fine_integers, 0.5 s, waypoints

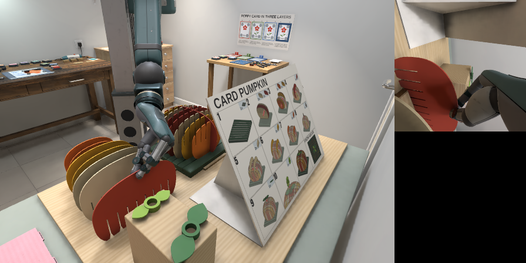R 42 -792 966, -50 -55 -66, 67 -73 10, 0, tips 15 38 124, 17 51 125, 7 44 71. Base. Camera 109 -1153 1246, 11 87 -47, 99 -12 1
4189,-79175,96635,24064,8783,-10235,0,1503,3807,12438,1668,5078,12544,668,4368,7109,0,0,0

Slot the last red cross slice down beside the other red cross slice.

4200,-79211,102058,24072,8761,-10262,0,1557,4501,12249,1734,4582,12400,668,4370,6764,7,0,7
